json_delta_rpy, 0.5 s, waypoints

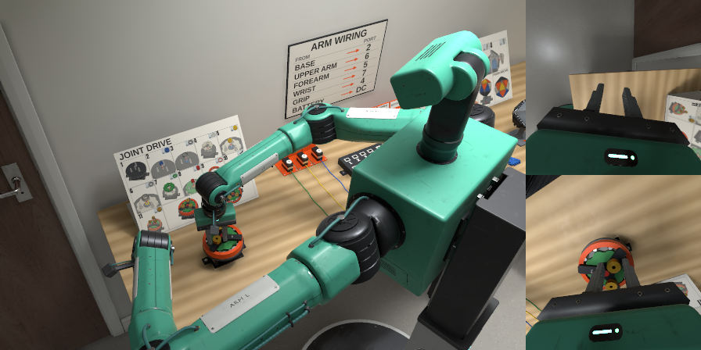R 509 233 910, 0 0 -100, 52 86 0, 33. L 509 504 945, 30 17 -94, 86 -48 18, 36. Base. Camera -191 769 1996, 50 -52 -69, -72 -70 1

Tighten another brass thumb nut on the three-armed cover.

{"right": {"position": {"x": 0.1, "y": 0.2, "z": 0.0}, "rotation": {"roll": 0.0, "pitch": 0.1, "yaw": 65.5}}, "left": {"position": {"x": -0.1, "y": 0.0, "z": 0.2}}}
